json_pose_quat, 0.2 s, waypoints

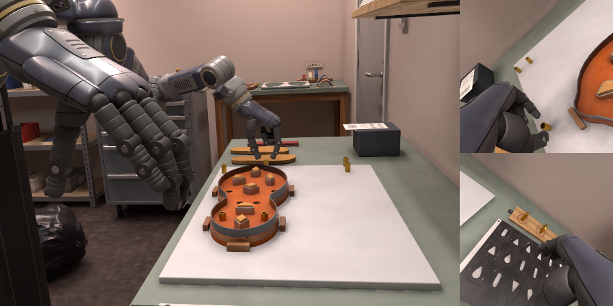R 418 -442 215, 0 0 -100, 100 0 0, 96, tips 15 -12 123, 21 106 124, 4 106 125, -13 107 122, -28 104 102. L 452 294 50, 0 0 -100, -100 0 0, 11, tips 15 -28 125, 15 -66 125, 7 -43 74, -10 -40 66, -22 -39 60. Base. Camera 593 -780 331, -20 95 -24, 98 20 -6
{"right": {"position": [0.418, -0.442, 0.215], "rotation": [0.002, -0.707, -0.707, 0.000], "gripper": 0.096, "thumb": [0.015, -0.012, 0.123], "index": [0.021, 0.106, 0.124], "middle": [0.004, 0.106, 0.125], "ring": [-0.013, 0.107, 0.122], "little": [-0.028, 0.104, 0.102]}, "left": {"position": [0.452, 0.294, 0.050], "rotation": [0.000, -0.707, 0.707, 0.001], "gripper": 0.011, "thumb": [0.015, -0.028, 0.125], "index": [0.015, -0.066, 0.125], "middle": [0.007, -0.043, 0.074], "ring": [-0.010, -0.040, 0.066], "little": [-0.022, -0.039, 0.060]}, "base": [0.000, 0.000, 0.000]}

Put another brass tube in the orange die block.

{"left": {"position": [0.452, 0.295, 0.041], "gripper": 0.010, "thumb": [0.015, -0.031, 0.125], "index": [0.015, -0.064, 0.125], "ring": [-0.010, -0.041, 0.066], "little": [-0.021, -0.039, 0.059]}}
